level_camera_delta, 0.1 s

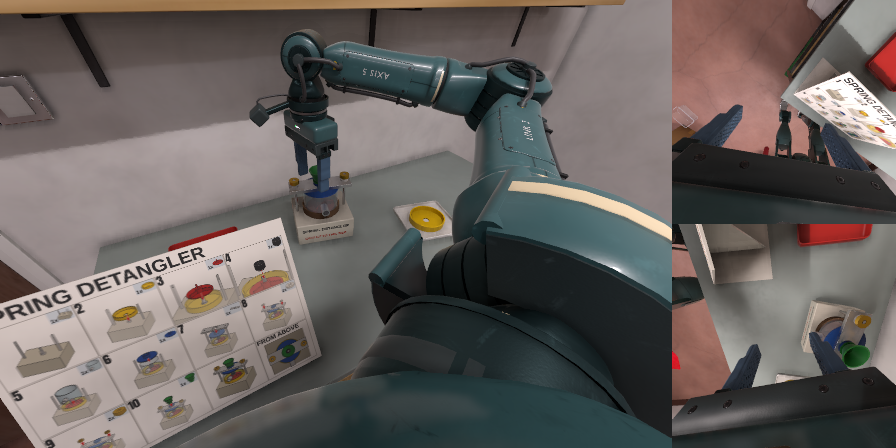R -47 272 454, -1 100 0, -59 0 81, 68. L -482 166 9, 0 100 0, 63 0 78, 110. Base. Head -51 41. Camera 556, 0 66 75, 100 0 0

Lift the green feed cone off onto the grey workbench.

R518518540500531500500 B500500500 E501500
